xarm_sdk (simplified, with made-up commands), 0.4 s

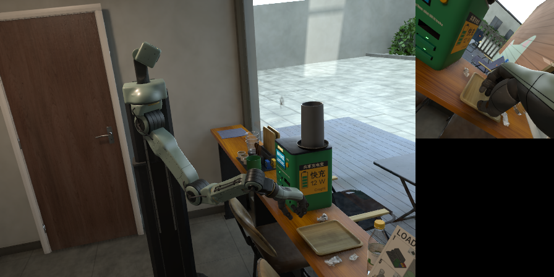R 517 531 115, -1 20 -98, -2 98 20, 21, tips 19 36 148, 30 76 150, 9 77 150, -13 48 80. Base. Camera 1690 29 881, -94 14 -31, 18 98 -11
arm.set_servo_cartesian([517.0, 530.5, 115.2, 168.3, -0.5, -179.0])
arm.set_gripper_position(154)
arm.move_thumb(19.2, 36.2, 148.2)
arm.move_index(30.4, 75.9, 149.9)
arm.move_middle(8.7, 76.6, 149.7)
arm.move_ring(-13.4, 48.4, 79.7)
base.move(0.0, 0.0, 0.0)

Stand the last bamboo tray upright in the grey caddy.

arm.set_servo_cartesian([566.0, 554.1, 75.4, 170.0, 0.0, -178.3])
arm.move_thumb(19.3, 36.1, 148.2)
arm.move_index(31.2, 75.8, 149.9)
arm.move_ring(-13.4, 47.9, 79.4)
